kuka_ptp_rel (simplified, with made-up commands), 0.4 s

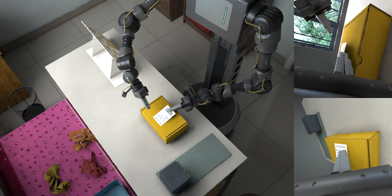R joints 62 20 -88 65 -39 10 136, 595 -27 139, 9 69 -72, -9 -72 -69, 0. L joints 0 18 -47 91 16 -5 -69, 497 68 100, 86 -46 -23, -24 3 -97, 0. Torso joints 876. Base. Camera 1098 642 1522, -33 -43 -84, -72 69 -7

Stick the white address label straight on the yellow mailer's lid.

R: PTP_REL {A1 -0.54, A2 -3.85, A3 -0.40, A4 -4.54, A5 0.61, A6 0.30, A7 -0.71}
R: GRIP(0.5)
L: PTP_REL {A1 0.00, A2 0.11, A3 0.06, A4 0.00, A5 -0.08, A6 0.08, A7 0.16}
L: GRIP(0.0)
